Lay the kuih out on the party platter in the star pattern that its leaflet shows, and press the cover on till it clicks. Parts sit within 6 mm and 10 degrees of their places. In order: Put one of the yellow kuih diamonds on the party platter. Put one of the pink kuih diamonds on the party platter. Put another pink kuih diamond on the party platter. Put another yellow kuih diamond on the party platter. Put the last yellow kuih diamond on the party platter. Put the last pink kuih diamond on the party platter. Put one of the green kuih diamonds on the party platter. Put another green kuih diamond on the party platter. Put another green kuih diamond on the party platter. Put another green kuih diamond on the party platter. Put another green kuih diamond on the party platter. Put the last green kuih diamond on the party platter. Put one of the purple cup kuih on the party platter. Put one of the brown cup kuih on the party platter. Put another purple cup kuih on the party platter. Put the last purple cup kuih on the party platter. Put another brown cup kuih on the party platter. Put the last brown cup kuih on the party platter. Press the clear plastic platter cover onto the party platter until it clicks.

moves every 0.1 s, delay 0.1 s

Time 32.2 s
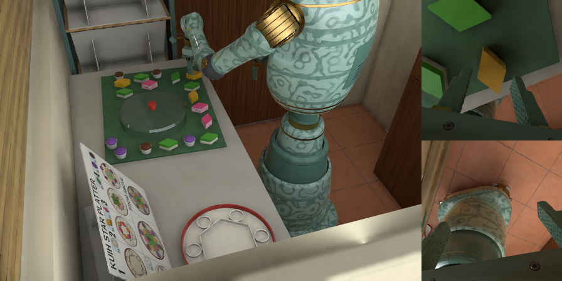C543 R558769646500600500557500582110e620703682 L480755628500600500542500591050e502704559

L500510499
L501506500
hold
hold
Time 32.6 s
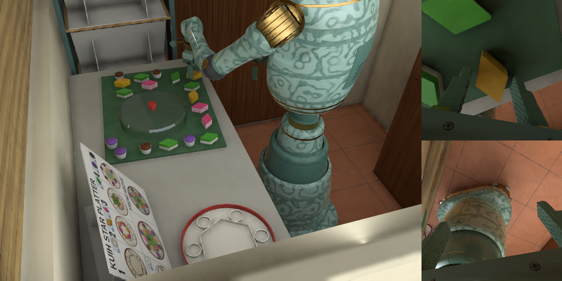C543 R558769646500600500557500582110e620703682 L480758628500600500542500591050e503705559

L500499500500500501482
hold
L500499499500500500500
hold
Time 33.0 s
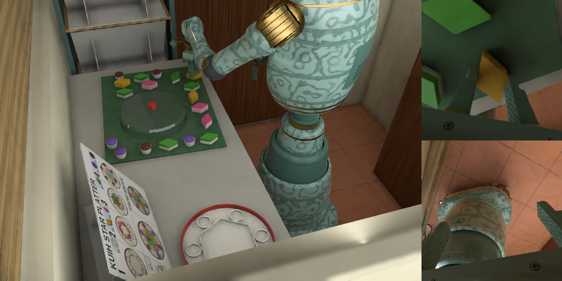C543 R558769646500600500557500582110e620703682 L480757628499600500542500591035e503705559

L500498499
L500490496500499500496
L499481490500497500500
L496477475500496500500
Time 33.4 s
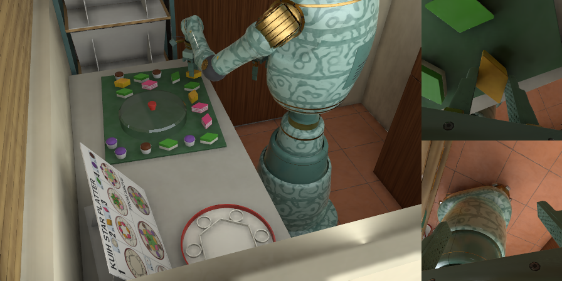C543 R558769646500600500557501582110e620703682 L480752625499600501539500592035e502706557

L494477460500494499500
L493480451499493499500
L493485448499493499500
L494489447499492499500e481494448
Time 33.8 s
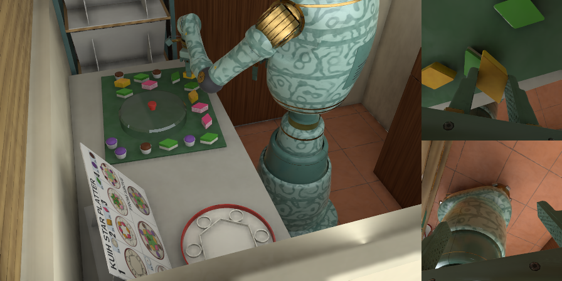C543 R558769646500600500557501582110e620703682 L477745607499600501531499595035e498709540

L495491447499492499500e481488445
L496493446499492499500e488489446
L497495445499492499500e496491447
L497496445499491499500e501491448
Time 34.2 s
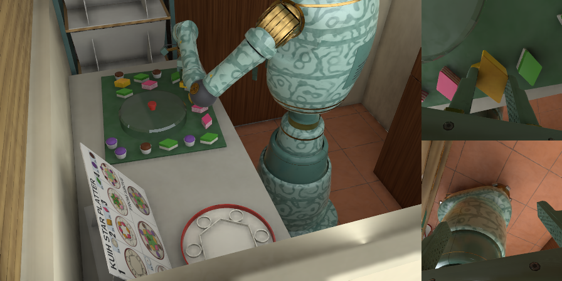C543 R558769646500600500557501582110e620703682 L475741584499600501519499598035e493705516

L497497445499491499500e506489448
L498498445499491499500e509487448
L499498445499491500500e512484448
L500498445499491500500e515480448
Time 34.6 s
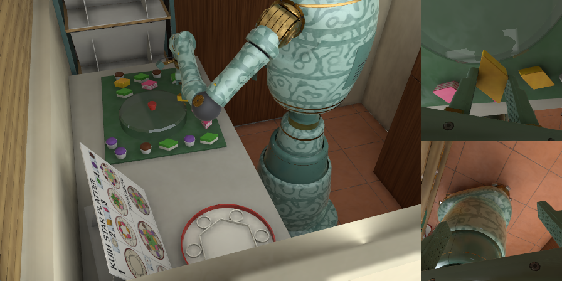C543 R558769646500600500557500582110e620703682 L474740561499600500506500600035e496700493

L501497445500490499500e519475449
L502497444500490499500e521471451
L502497444499490500500e524468453
L502497445499491500500e527468458
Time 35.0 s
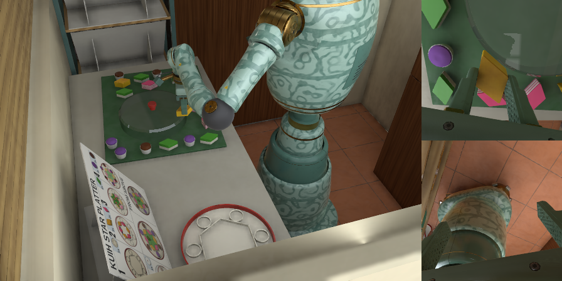C543 R558769646500600500557501582110e620703682 L474739537499600501491499600035e506688471

L503497447499491500500e534477466
L504498446499490500500e543492474
L505498445499490500500e548502481
L506498444499490500500e549506487
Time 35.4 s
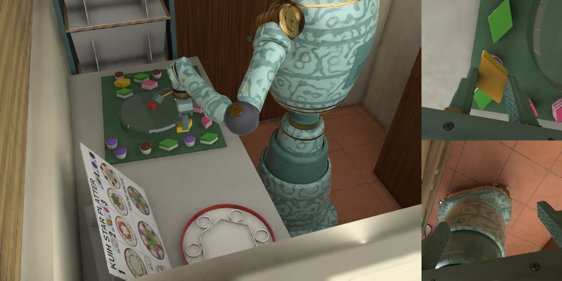C543 R558769646500600500557501582110e620703682 L475738515499600502478498598035e524683459

L506498444498490500500e547512495
L508499444498491500500e544512499
L509500445499491499500e539508500
L509501445499490499500
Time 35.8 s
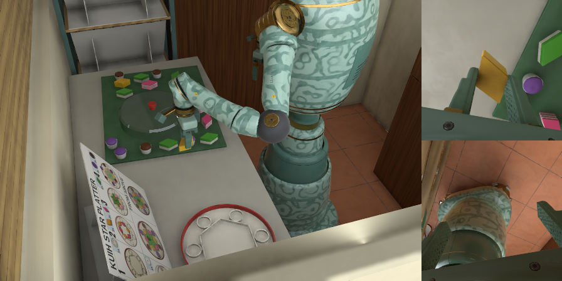C543 R558769646500600500557500582110e620703682 L478737491499600501465499594035e543688458

L510502446499490500500
L511502446499491500500
L512503446499491500500e522505505
L513504446499491500500e517506506
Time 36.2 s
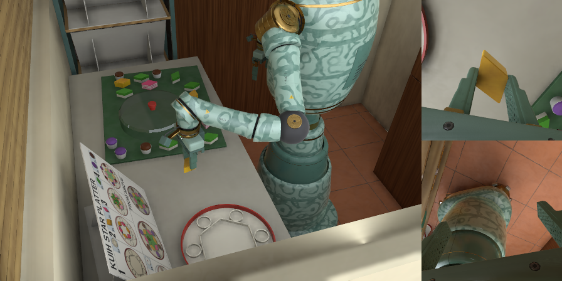C543 R558769646500600500557500582110e620703682 L483738465499600501451499587035e554689459

L513505447500492500500e513505505
L514506447500492500500e509504504
L514507448499492500500e505505504
L515509448499492499500e501506504
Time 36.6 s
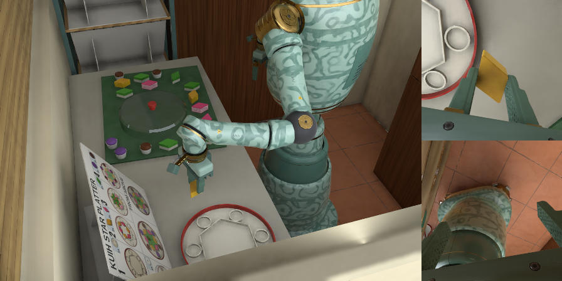C543 R558769646500600500557500582110e620703682 L487740445499600501443499582035e558690460

L516512449499492499500
L516516453499493500500
L514518459499494500500
L510520473499495500500
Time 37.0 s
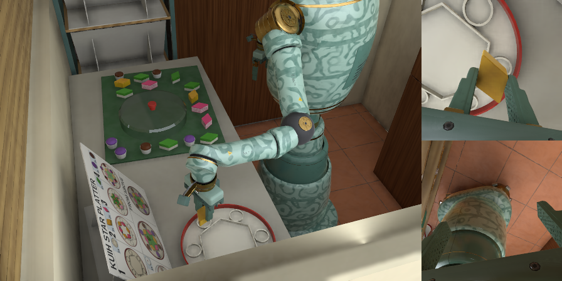C543 R558769646500600500557500582110e620703682 L493746423499600501434499575035e556692461

L506519487
L503513496
hold
hold
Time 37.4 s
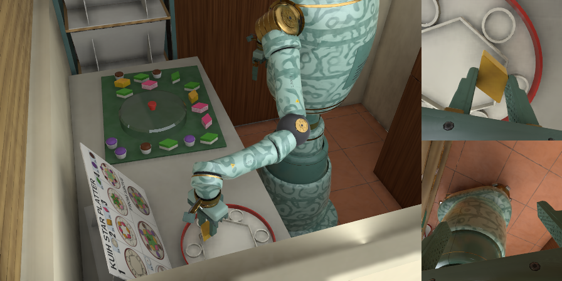C543 R558769646500600500557500582110e620703682 L494751421499600500433500574035e555694462

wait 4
L500500500
hold
hold
hold
L500502500501499498500
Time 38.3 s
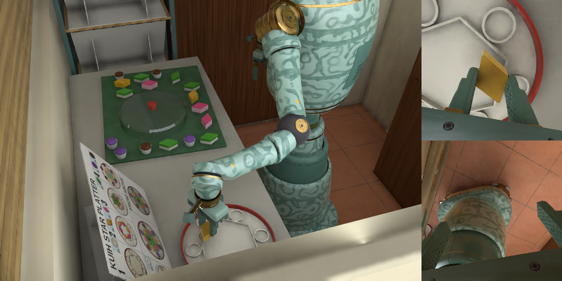C543 R558769646500600500557500582110e620703682 L494751421499600500433500574035e555694462

L500504499502499497500
L500507499
L499510500501500499500
L500511501
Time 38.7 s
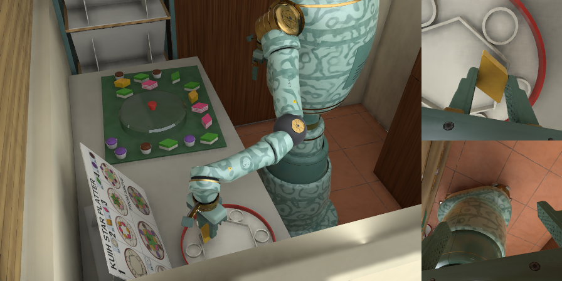C543 R558769646500600500557500582110e620703682 L494754421503600502432500574035e552694462

L499511500
L499509500
L498506500
hold
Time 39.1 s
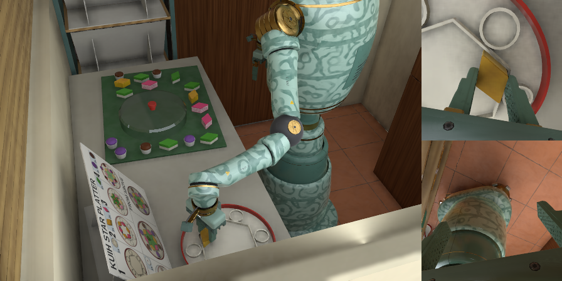C543 R558769646500600500557500582110e620703682 L493758421503600502432500573035e550696463

hold
L500500500500500500514
L500500500500500500506
hold
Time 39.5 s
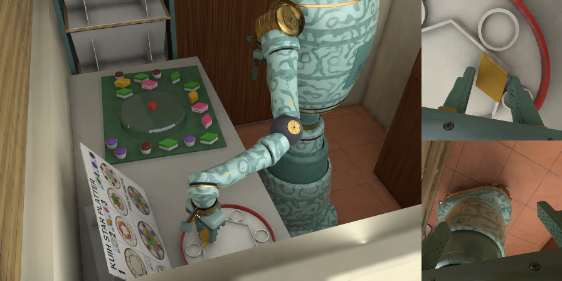C543 R558769646500600500557500582110e620703682 L493758421503600502432500573041e550696463

L501500501
L501499501
L500493501500501500500
L500487503500502500500
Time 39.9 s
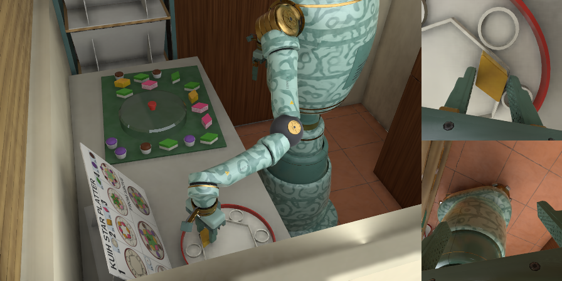C543 R558769646500600500557500582110e620703682 L493756422503600502433500574041e551696463

L500486514500505500500e510501502
L501489527500509500509
L500491539500514500500
L500492546500517500500
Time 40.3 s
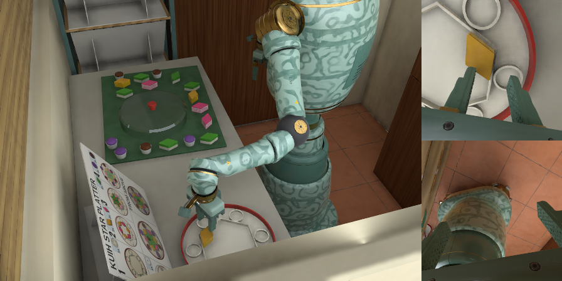C543 R558769646500600500557500582110e620703682 L493752435503600500446501584050e557696464

L500493548501519500500
L501495547501519500500
L500495545501519500500e511503505
L500495544501519500500e508503505
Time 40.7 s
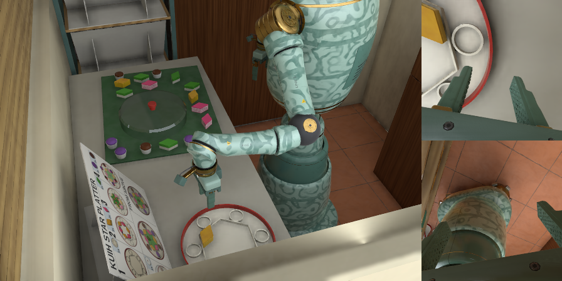C543 R558769646500600500557500582110e620703682 L494749454502600499471501596050e564697466

L500495543501518500500e505501503
L501496542501518500500e503500501
L500496541501519500500
L500496541501519500500
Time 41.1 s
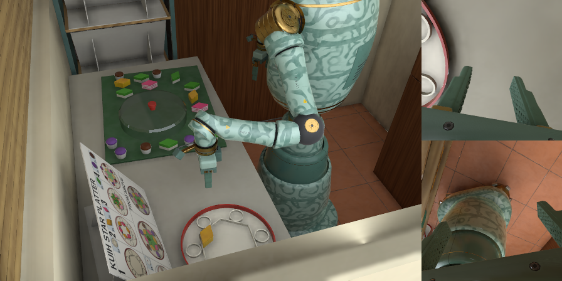C543 R558769646500600500557500582110e620703682 L494748470502600499495501600050e566697467

L500496541501519500500e495501499
L500496540501519500500e492502500
L500496540501519500500e490502499
L500496540501519500500e487501498
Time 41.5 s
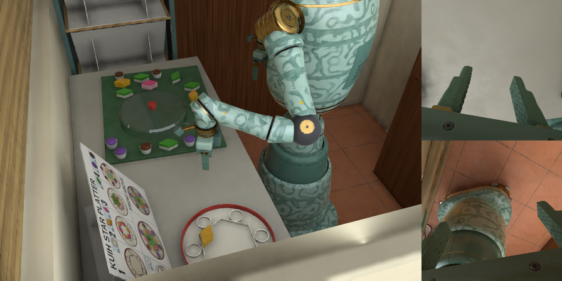C543 R558769646500600500557500582110e620703682 L494746490501600498526501596050e563698466

L500497540501518500500e483502497
L500497540501518500500e480502497
L500497540501518500500e476503498
L499497541501519500500e472503500
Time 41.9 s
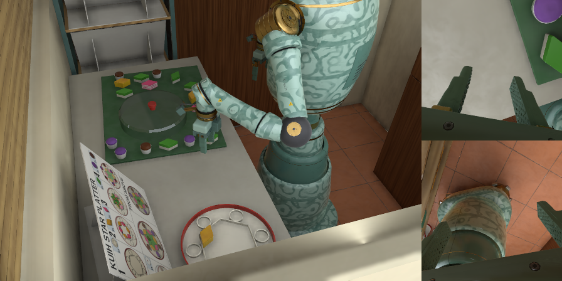C543 R558769646500600500557500582110e620703682 L494745505501600498549501587050e554699465

L499498542501519500500e468504502
L500498543501518500500e464505504
L500499544501518500500e461507508
L500500546501519500500e459508513
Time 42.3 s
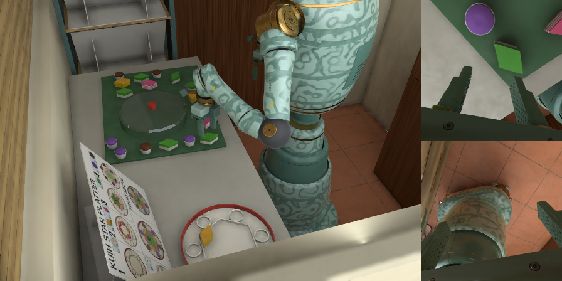C543 R558769646500600500557500582110e620703682 L495744523500600498571501570050e539701467

L500501547501519500500e459511520
L500503548501518500500e462515527
L500505546501516500500e470518531
L500506540502514500500e480518531
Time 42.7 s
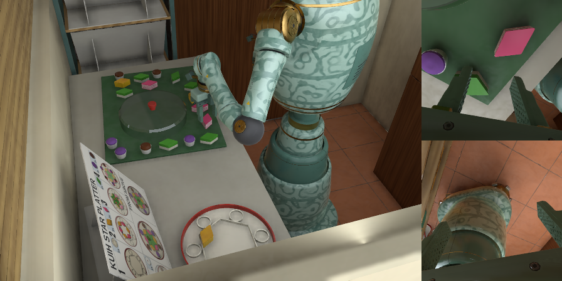C543 R558769646500600500557500582110e620703682 L495746545499600498588502547050e522707479

L501509526502509500500e495516522
L501511512501504500500e506512513
L500507504
L500503501
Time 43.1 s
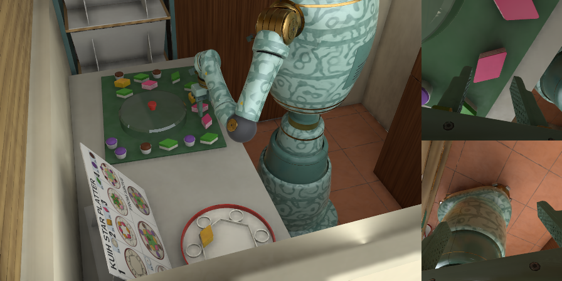C543 R558769646500600500557500582110e620703682 L495750550499600499591501541050e522711485

hold
hold
L498505499500502500500
L497511498500503500500
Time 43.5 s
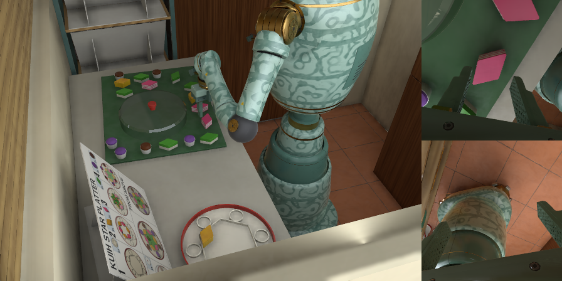C543 R558769646500600500557500582110e620703682 L494751550499600499592501540050e523712485

L498514499
L499514500
L500511500
L500508500
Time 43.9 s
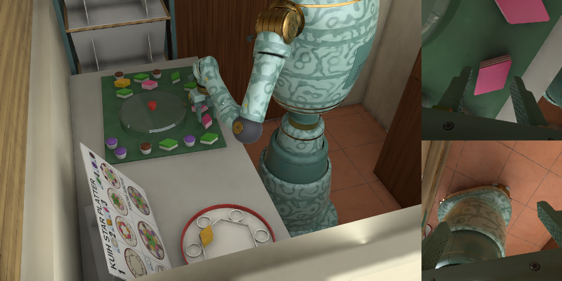C543 R558769646500600500557500582110e620703682 L494756550499600499592501539050e527714487

hold
hold
hold
L501500499500501500482
hold
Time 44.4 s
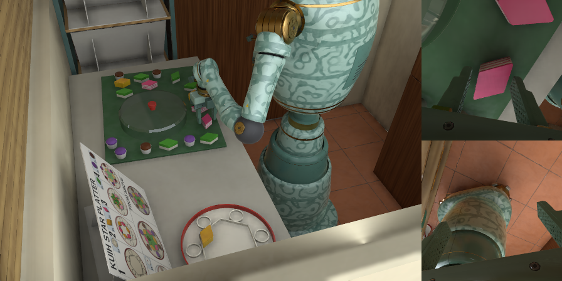C543 R558769646500600500557500582110e620703682 L494758550499600499592501539050e527714487

hold
hold
L500494498500499500500e501499499
L500484494500498500500e496495494
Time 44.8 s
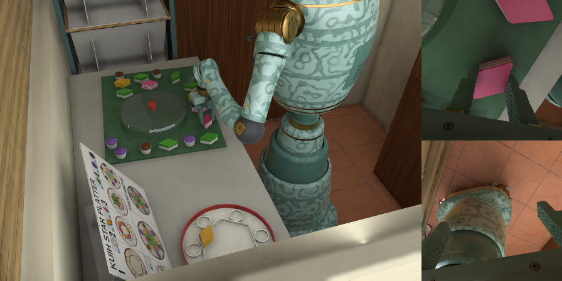C543 R558769646500600500557500582110e620703682 L494757549499600499592501539035e528714486

L500478482500496500500e496487482
L501478466500494500500e504478467
L502484453500492500500e519474461
L502491446500491500500e534476465
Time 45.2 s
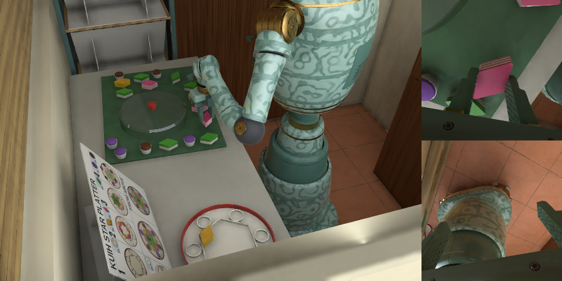C543 R558769646500600500557500582110e620703682 L494748536499600500589501546035e530706474

L502496444499491500500e543480473
L502497444499491500500e546484481
L501497443499490500500e545486488
L502497442499490500500e543488494
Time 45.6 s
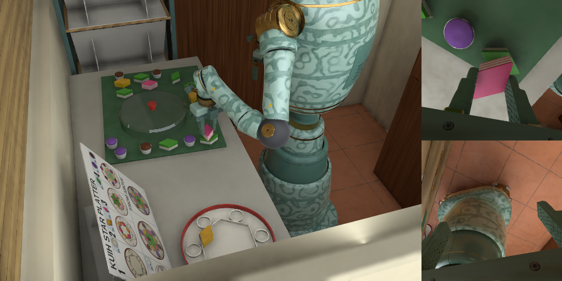C543 R558769646500600500557501582110e620703682 L495747516499600501583500556035e550699465

L502497442499490500500e538489497
L502497443499490500500e531490499
L502496444499490500500e525491500
L502496444499489500500e521493500
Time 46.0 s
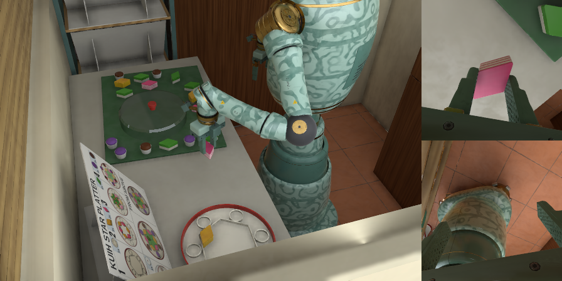C543 R558769646500600500557500582110e620703682 L495745492500600501573500568035e564694464

L503496443499489500500e515494500
L503497443499489500500e511495500
L503497444499489500500e506495499
L502497444499489500500e501496498
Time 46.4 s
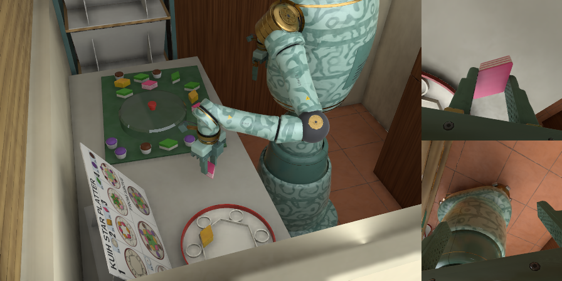C543 R558769646500600500557500582110e620703682 L496743465500600501560500580035e569692464

L502498444499490500500e497498498
L503499443499490500500
L503501443499490500500
L503502443499490500500
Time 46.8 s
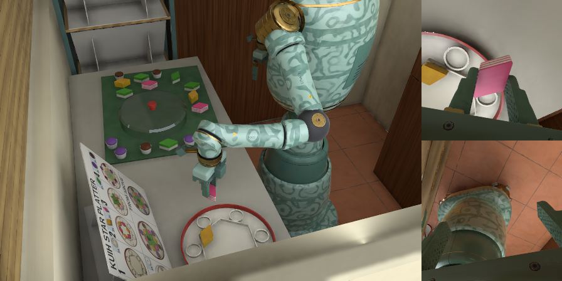C543 R558769646500600500557500582110e620703682 L496742443500600501549499587035e566690462

L502503444499491500500e481500495
L502505444499491500500e476501495
L503508447499492500500
L503511451499493500500
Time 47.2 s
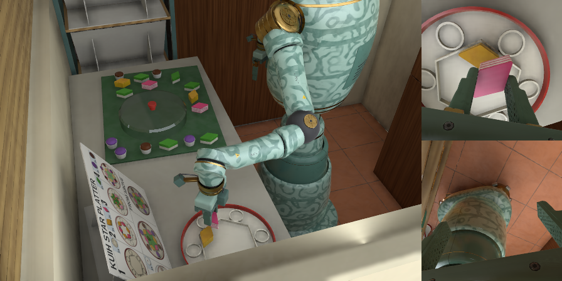C543 R558769646500600500557500582110e620703682 L496744420500600501537499593035e556689459

L502513462498494500500
L502516478498496500500
L502513491
L502507498
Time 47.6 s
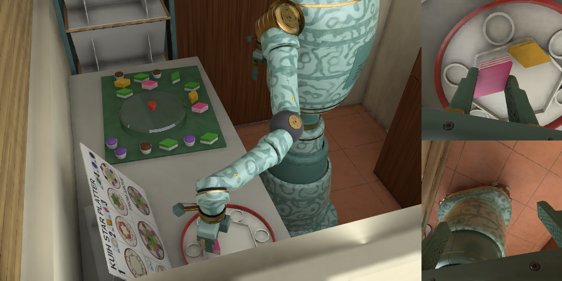C543 R558769646500600500557500582110e620703682 L497750406499600500530500595035e547688458

hold
hold
hold
L501501500
L502503500
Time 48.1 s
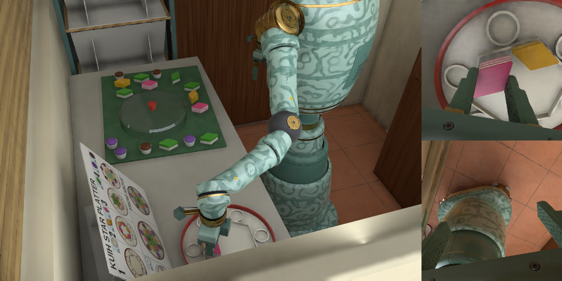C543 R558769646500600500557500582110e620703682 L497751406499600500530500595035e547689458

L502507500
L501510500
L500511500
L500511499
